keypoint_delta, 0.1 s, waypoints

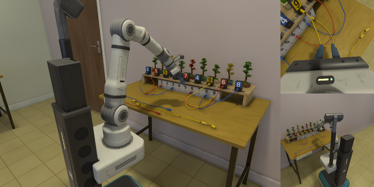R 263 393 1186, 58 81 -2, -3 -1 -100, 26. Base. Camera 568, -1 36 93, 100 4 0

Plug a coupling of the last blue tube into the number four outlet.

R455519495505501465482501468 B501500500
